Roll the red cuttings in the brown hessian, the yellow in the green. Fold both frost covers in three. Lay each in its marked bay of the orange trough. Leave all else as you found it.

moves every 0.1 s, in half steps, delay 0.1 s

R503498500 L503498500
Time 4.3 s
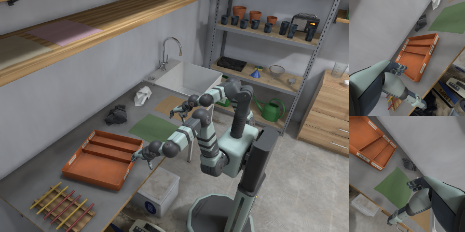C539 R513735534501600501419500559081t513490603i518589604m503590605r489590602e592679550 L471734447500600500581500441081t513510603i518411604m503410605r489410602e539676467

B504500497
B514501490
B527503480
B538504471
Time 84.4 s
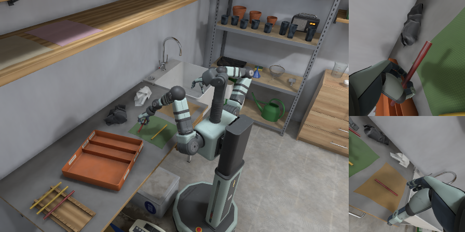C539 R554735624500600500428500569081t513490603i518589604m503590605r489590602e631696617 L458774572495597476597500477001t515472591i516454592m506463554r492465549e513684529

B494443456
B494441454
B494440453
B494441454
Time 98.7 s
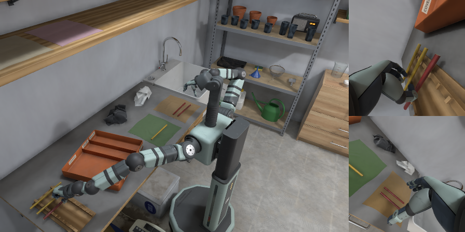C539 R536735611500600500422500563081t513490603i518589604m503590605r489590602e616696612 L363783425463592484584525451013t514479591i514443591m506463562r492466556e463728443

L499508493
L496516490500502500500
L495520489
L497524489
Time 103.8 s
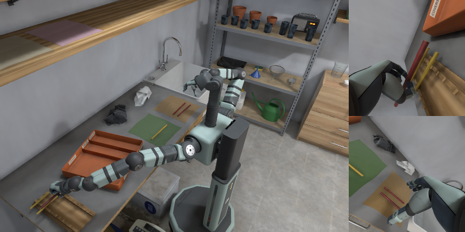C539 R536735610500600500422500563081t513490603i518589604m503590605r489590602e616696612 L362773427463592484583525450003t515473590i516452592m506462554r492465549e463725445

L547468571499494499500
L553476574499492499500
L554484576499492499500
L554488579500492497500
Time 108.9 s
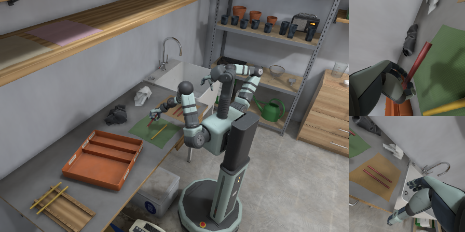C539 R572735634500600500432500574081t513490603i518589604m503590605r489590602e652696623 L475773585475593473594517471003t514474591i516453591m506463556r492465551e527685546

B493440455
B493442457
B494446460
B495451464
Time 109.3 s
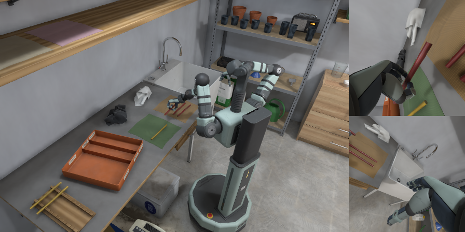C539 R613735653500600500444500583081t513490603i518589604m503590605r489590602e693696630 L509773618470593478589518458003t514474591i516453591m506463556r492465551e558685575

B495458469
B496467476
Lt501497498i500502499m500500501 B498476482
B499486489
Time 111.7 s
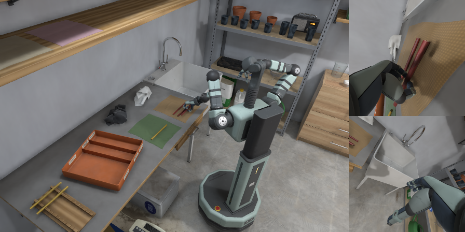C539 R640735661500600500453500588081t513490603i518589604m503590605r489590602e715696631 L533792636468593480584518450002t515473590i516453591m506463557r492465551e570697600

hold
hold
hold
L497502497
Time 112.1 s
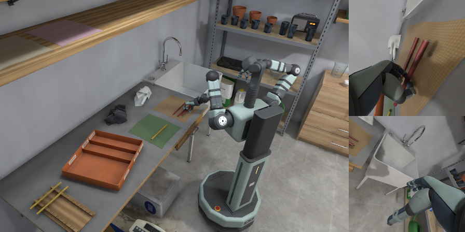C539 R640735661500600500453500588081t513490603i518589604m503590605r489590602e715696631 L533793636468593481584518449002t515473590i516453591m506463557r492465551e570697600

L499506499
L500508497
L500508497500502500500
L500508497
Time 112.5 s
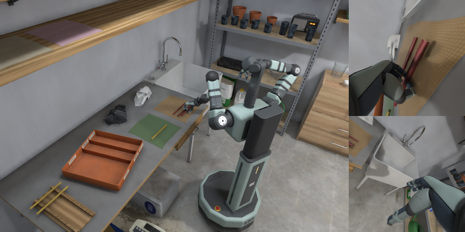C539 R640735661500600500453500588081t513490603i518589604m503590605r489590602e715696631 L533794636468593481584518449002t515473590i516453591m506463557r492465551e570698601

L500498497500500500500
hold
hold
hold
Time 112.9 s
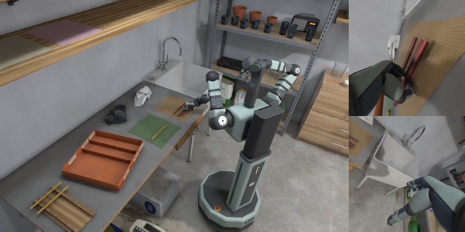C539 R640735661500600500453500588081t513490603i518589604m503590605r489590602e715696631 L533794636468593481584518449002t515473590i516453591m506463557r492465551e570698601

hold
hold
hold
hold
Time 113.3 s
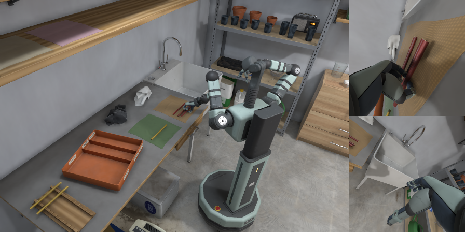C539 R640735661500600500453500588081t513490603i518589604m503590605r489590602e715696631 L533794636468593481584518449002t515473590i516453591m506463557r492465551e570698601

L500498497t500498500
L501498496t500499500i500501500
Lt500501500i500499500
hold
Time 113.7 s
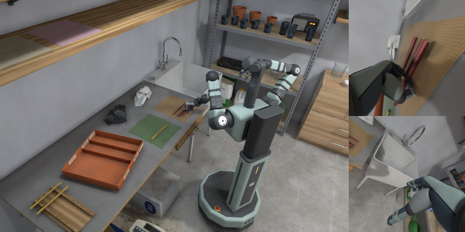C539 R640735661500600500453500588081t513490603i518589604m503590605r489590602e715696631 L534794636468593481584518449003t515473590i516452592m506463557r492465551e570698601

hold
Lt500501500i500499500
Lt500503500i500497500
Lt500506501i499493500m500500501r500500501
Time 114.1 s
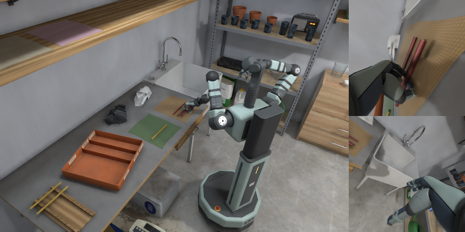C539 R640735661500600500453500588081t513490603i518589604m503590605r489590602e715696631 L534794636468593481584518449005t514475590i516451592m506463557r492465551e570698601

Lt500505500i499493500m500500503r500501503
Lt500502500m500500504r500501504
Lt500499500m500500504
L500490497t500498500
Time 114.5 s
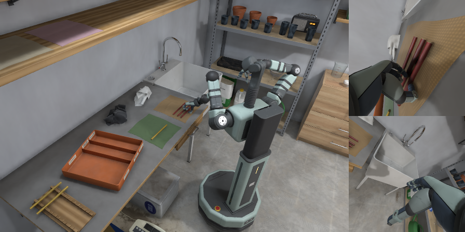C539 R640735661500600500453500588081t513490603i518589604m503590605r489590602e715696631 L534794636468593481584518449013t514480590i515444592m506463560r492466554e570698601

L500474497t500499500i500499500r500500501
L499454496
L496438496
L486432494
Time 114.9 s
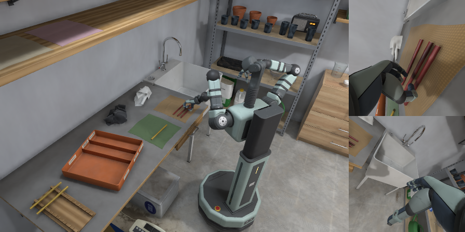C539 R640735661500600500453500588081t513490603i518589604m503590605r489590602e715696631 L534785636468593481584518449013t514478590i515443592m506463562r492466555e570692595

L476432493
L463436491t500501500
L455442488499500501500
L456454487
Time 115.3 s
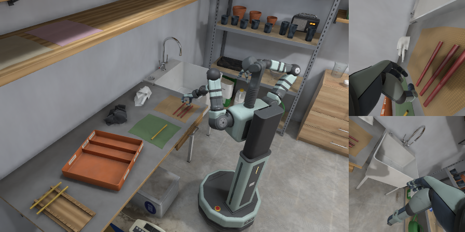C539 R640735661500600500453500588081t513490603i518589604m503590605r489590602e715696631 L527772634468593480584518449013t514479590i515443592m506463562r492466555e567684585

L465466490
L479480493
hold
L497498497
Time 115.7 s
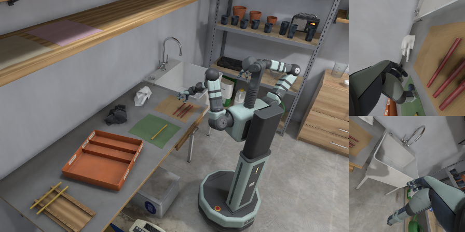C539 R640735661500600500453500588081t513490603i518589604m503590605r489590602e715696631 L522767632468593480584518449013t514479590i515443592m506463562r492466555e565682581

hold
hold
B500503502
B500512507
B500523514
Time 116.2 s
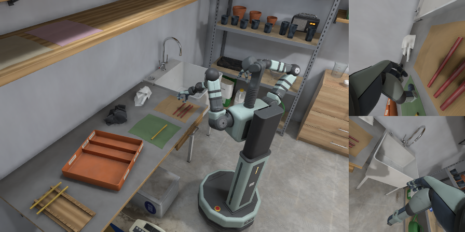C539 R640735661500600500452500588081t513490603i518589604m503590605r489590602e714696631 L521767632468592480584518449013t514479590i515443592m506463562r492466555e565682580

B500535520
B500545526
B499553531
B499559535
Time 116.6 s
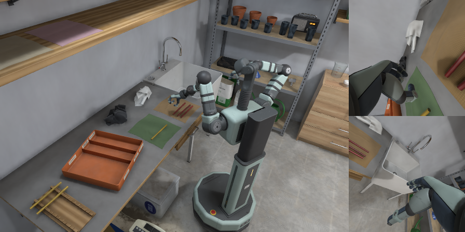C539 R618735653500600500446500584081t513490603i518589604m503590605r489590602e697696629 L501767616469593478587518455013t514479590i515443592m506463562r492466555e551682569

B499563538
B499565539
B498566539
B498564538
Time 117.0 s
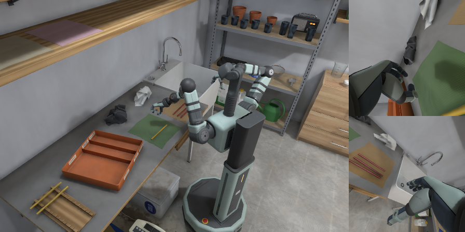C539 R578735634500600500436500577081t513490603i518589604m503590605r489590602e658696619 L468767582472593474592518466013t514479590i515443592m506463562r492466555e521682540

B499560536
B499553532
B499545527
B500536521
